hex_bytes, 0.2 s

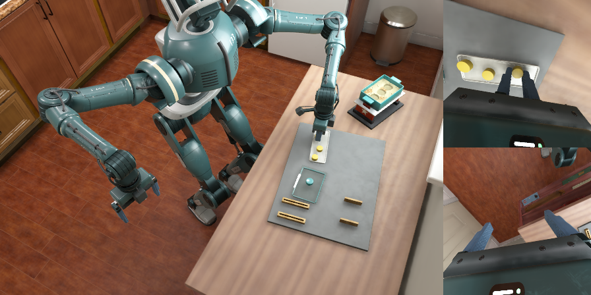R -317 992 558, 0 100 0, 70 0 71, 110. L 284 1189 945, 1 100 0, 35 0 94, 22. Base. Camera 1221, -6 79 61, 100 8 0

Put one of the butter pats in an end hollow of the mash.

8008008008008008000007C783C7038007FE7C8CE6800800800
